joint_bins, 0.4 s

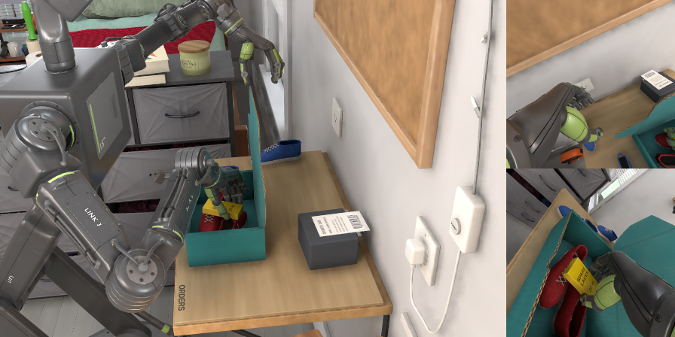R joints 50 32 -70 126 50 -65 -6, 353 24 77, 26 4 -96, 6 100 6, 40, tips 13 18 124, 21 74 125, 4 73 126, -12 67 122, -28 90 109. L joints 98 77 -70 128 82 -81 70, 417 263 312, 6 -30 -95, -98 -21 0, 54, tips 15 -12 125, 21 -82 126, 4 -81 125, -12 -82 121, -27 -84 109. Torso joints 425. Base. Camera 574 -1062 836, -12 85 -51, 99 12 -4

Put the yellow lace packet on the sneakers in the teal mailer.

129 128 129 129 130 127 128 126 125 114 130 128 138 129 128 136 129 128 132 128 128 131 127 128 128 128 128 128 128 128 146 128 128 128 128 128 128 128 128 128 128 128 128 128 128 128 128 128 128 128
